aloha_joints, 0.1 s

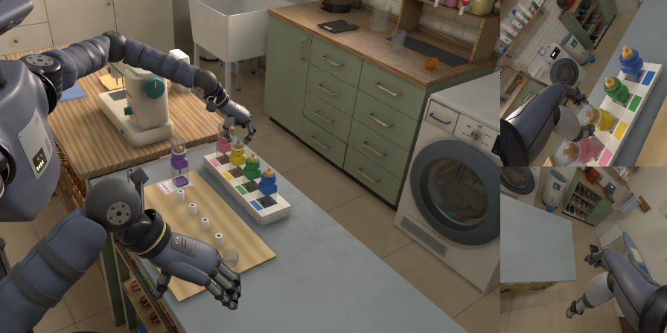R joints 41 74 -13 118 72 -91 31, 474 -385 378, 0 0 -100, 100 0 0, 96, tips 15 -12 123, 21 106 124, 4 106 125, -13 107 122, -28 104 102. L joints 77 71 -90 95 62 -46 35, 583 416 176, 1 4 -100, -100 0 -1, 39, tips 15 -18 124, 24 -72 125, 6 -72 125, -10 -42 56, -22 -42 51. Torso joints 817. Base. Camera 507 -902 987, 7 82 -57, 100 -6 4
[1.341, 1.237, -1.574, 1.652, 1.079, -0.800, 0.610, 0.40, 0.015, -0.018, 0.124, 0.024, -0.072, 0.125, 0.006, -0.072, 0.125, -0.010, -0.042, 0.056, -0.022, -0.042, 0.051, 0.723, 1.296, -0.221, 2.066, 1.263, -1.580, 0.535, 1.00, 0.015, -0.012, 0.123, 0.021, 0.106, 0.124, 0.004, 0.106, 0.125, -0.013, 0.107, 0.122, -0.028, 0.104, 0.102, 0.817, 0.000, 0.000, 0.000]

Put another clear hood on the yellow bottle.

[1.341, 1.237, -1.574, 1.652, 1.079, -0.800, 0.610, 0.25, 0.015, -0.027, 0.123, 0.023, -0.067, 0.124, 0.006, -0.066, 0.124, -0.010, -0.043, 0.055, -0.021, -0.042, 0.051, 0.723, 1.295, -0.222, 2.066, 1.263, -1.581, 0.535, 1.00, 0.015, -0.012, 0.123, 0.021, 0.106, 0.124, 0.004, 0.106, 0.125, -0.013, 0.107, 0.122, -0.028, 0.104, 0.102, 0.817, 0.000, 0.000, 0.000]
